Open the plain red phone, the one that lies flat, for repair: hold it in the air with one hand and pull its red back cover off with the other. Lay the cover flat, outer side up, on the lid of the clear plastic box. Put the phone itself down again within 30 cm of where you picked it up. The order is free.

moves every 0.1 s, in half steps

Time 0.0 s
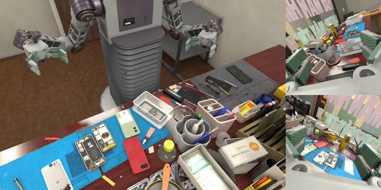C548 R408617397575507434435489425112e389667516 L569630442443507418418509557112e568674571

R500498502 L500498502
R506500494502502502500 L498496500500502502500
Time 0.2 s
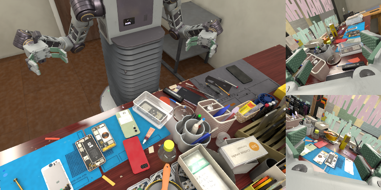C548 R408617397575507434435489425112e389667516 L569630442443507418418509557112e568674571

R513504483506502504500 L496496496502504506497
R528512460512506505500 L489494491507510512500
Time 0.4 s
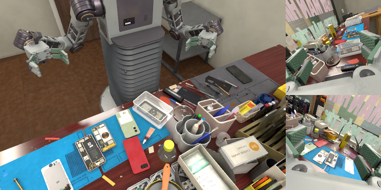C548 R410618394574510433434490426112e387666516 L568629441441506419419506559109e569674570

R543520440519510509500 L485492487511514519497
R554524425521512513500 L483490483513518523500
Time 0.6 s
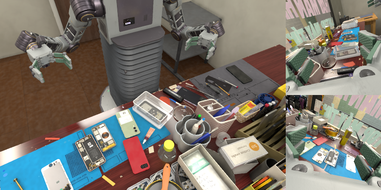C548 R415620387571518432432493427112e381664513 L566629439436505423423497564107e572674568

R556526421523512515500e420466430 L483490481513518525500
R556526421523512513500e447488405 L483490481513518525500
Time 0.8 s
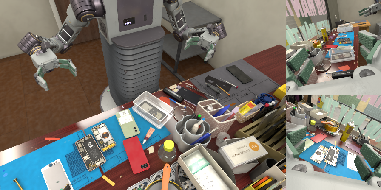C548 R422624378567527431429496430112e373661505 L565628437431503428428486568107e575674564

R554524423523514513500e466500388 L483490481513518525500
R556524429523514513500e464486386 L483492483513518523495
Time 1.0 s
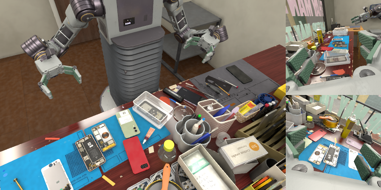C548 R427626370563536431426498433112e370661494 L563627435426500433435477572105e577674559

R561522439525514515500e454464388 L483490483511518523500
R565522448525514515494 L483490485511518523500
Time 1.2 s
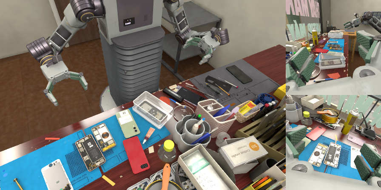C548 R434629363557545432423501436112e365658483 L561626433422496438442468575102e578674555

R570520458523514515500 L485490485511516521500
R572520468523512513500 L487490485511514521500
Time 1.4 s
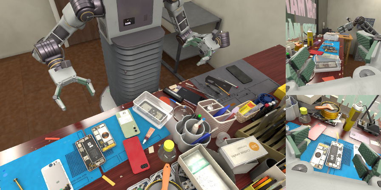C548 R440631360553551433421502439106e361652471 L560626431419494441447462576102e579674552

R569516476523512513496 L487492487511514519496
R557512481519510511500 L489494491509512516500
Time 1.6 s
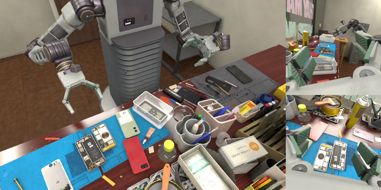C548 R449634356547561436418503443102e359646459 L558625429416489446456454577098e580674548

R549510483515508509500 L492492492507510514500
R547510485514506507500 L492492492507510514500
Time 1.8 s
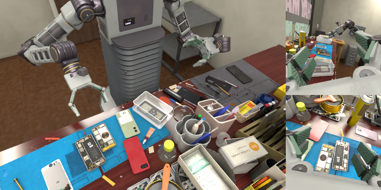C548 R454635354543565438416503445102e358639451 L557625428415487449461450578098e580674546

R545508488514506507496e496422422 L492494492507508512500
R536506490510506505500e497420436 L494496494505506510500
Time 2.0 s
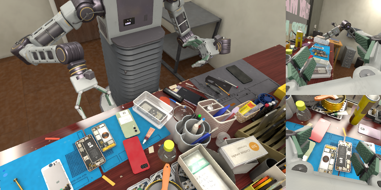C548 R459637353540570440415504448098e357632442 L556624427414484451466447577098e580674544

R524504493508504506500e496432454 L496496498502506508497
R520504495508504504500e508462462 L498494498502504506500
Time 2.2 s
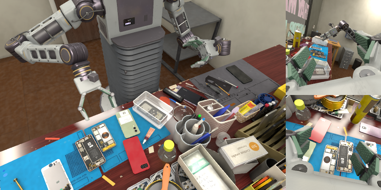C548 R461637352538572442414504449098e357624438 L556624427414482453469445578098e579675543

R520502495508504504500e520490463 L496494498502504506500
R520502493506504504500e528514466 L496496498504504506500
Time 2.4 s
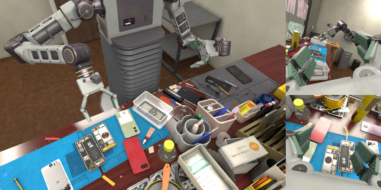C548 R463638351536574443413504451098e358623434 L555624426413481454471444577098e579675542

R522502493506502504500e534526468 L496496498504506506500
R524502495506504504500e538534470 L496496496502504506500
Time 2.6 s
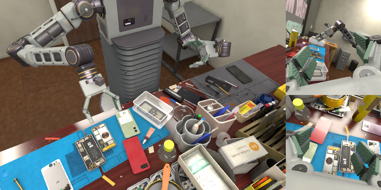C548 R464639350534575444413504451098e362625431 L555624426413481455473442577095e580675541

R526502495506504504496e548540467 L496494496502504508500
R534506490510506505500e568554460 L496494494505506510500
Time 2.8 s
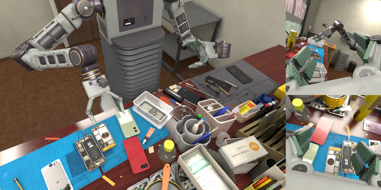C548 R467639349532577445412504453097e366629428 L554624425413479456476441577095e579675540

R545510486514506507500e585550449 L494494492507510512500
R553510483517508509500e591536445 L491494490507510514500
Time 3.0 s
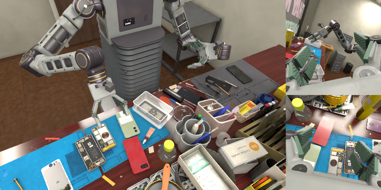C548 R472641347529581449411504455094e375634423 L554623424412476458481438576095e579675538

R555514481517508509497 L489494491509512516496
R563520477521510511500 L487490489511514519500
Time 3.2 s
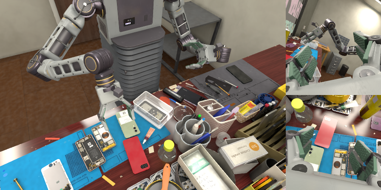C548 R479643344524586455409504459091e384637417 L552623422412471462490434574091e578675536

R569530472525510515500 L485490485511516523496
R559548471529508516500 L485490481513518525500
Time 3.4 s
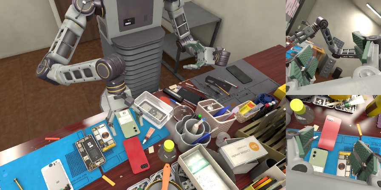C548 R487647341517591463407502462091e396637411 L550622420413465466500430571089e577676533

R540566470531504514497 L483488479513520527500
R524578469531502514500 L483488481513520525500
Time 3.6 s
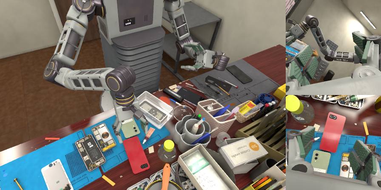C548 R490655338511596475407502464088e405637407 L549621418414458471513427567089e575676529

R516584467531500514500 L483490483513518523497
R512582469529500512500 L487492489509512518500
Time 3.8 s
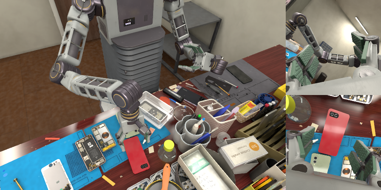C548 R492664334506599486407501464088e413637405 L547620416416453474523425562086e573676526

R511574473527500511500 L492494492507508512500
R509558479521500509500
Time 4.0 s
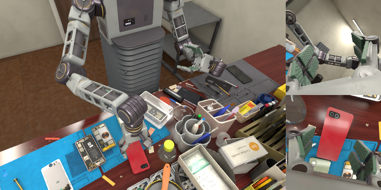C548 R493670332503600494407500464088e420635404 L546620415417451475526425561086e572676524

R505540486512502505500
R502520494506502502500 L500498504500500500500
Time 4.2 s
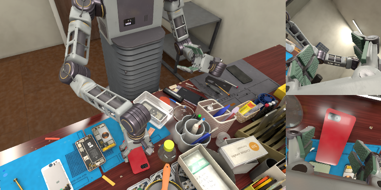C548 R494676330500600500406500465088e425634403 L547620415417450475527425560086e572676524

R498506498
hold
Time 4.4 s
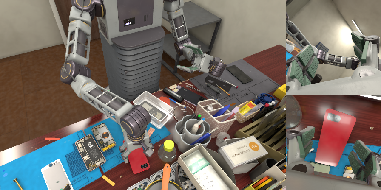C548 R494676330500600500406500465088e426634403 L546620415417450475527425560086e572676524

hold
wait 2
L500496502
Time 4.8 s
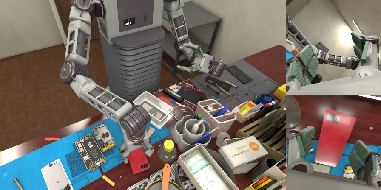C548 R494676329500600500406500465088e426634403 L546620415417450475527425560086e572676524

R500494504e510504501 L500494504
hold
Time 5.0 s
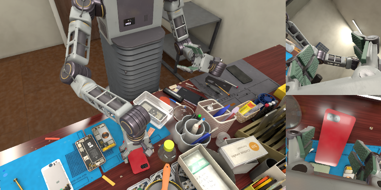C548 R494676330501600500406501465088e426635403 L546619415417450475527425560086e572676524

hold
hold
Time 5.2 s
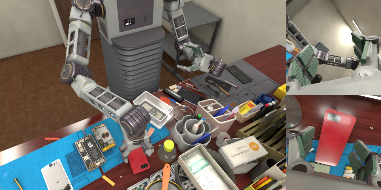C548 R494676330500600500406500465088e426635403 L546619415417450475527425560086e572676524

R500504498502500502497
R502512494502498504495
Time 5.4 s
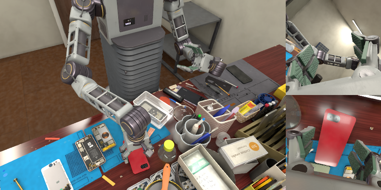C548 R494677329500600501406500465083e427635403 L546619415417450475527425560086e572676524

R502522494502498504500
R502524496502500502500
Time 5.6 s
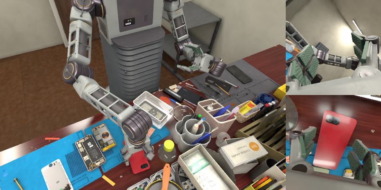C548 R494680328498600502407499464083e429634403 L547619415417450475527425560086e572676524

R502520500502500500497
R500512502
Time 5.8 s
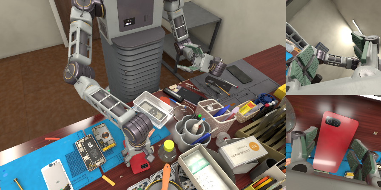C548 R494682328498600503407499464080e430634403 L546619415417450475527425560086e572676524

R498506502
hold
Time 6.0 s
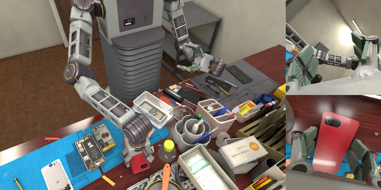C548 R494683328498600503407500464080e430635403 L546619415417450475527425560086e572676524

hold
R500496502500500500490
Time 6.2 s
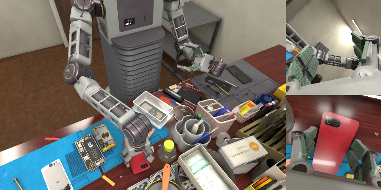C548 R494683328498600503407500464078e430635403 L546619415417450475527425560086e572676524

hold
hold
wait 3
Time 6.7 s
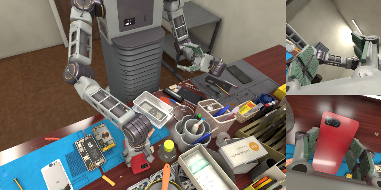C548 R494683328498600503407500464072e430635403 L546619415417450475527425560086e572676524

R500480504
R500460504
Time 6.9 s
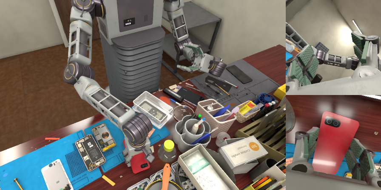C548 R494681328498600503407500464072e430635403 L546619415417450475527425560086e572676524

R500434502
R498422502
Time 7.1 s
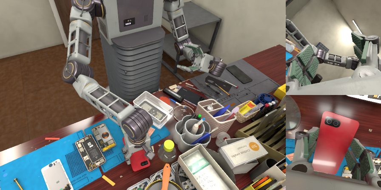C548 R494674328499600503407500464072e429633402 L546619415417450475527425560086e572676524

R500428502
R500448502
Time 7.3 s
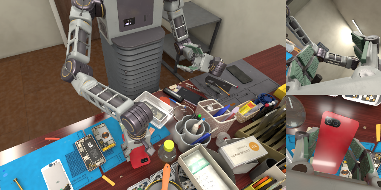C548 R494668328499600503407500464072e429630401 L546619415417450475527425560086e572676524

R500472504
R500486502
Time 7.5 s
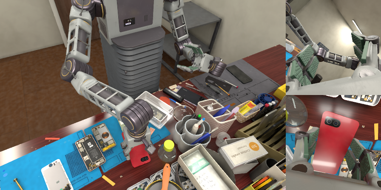C548 R494666328498600503407500464072e429629400 L546619415417450475527425560086e572676524

hold
hold
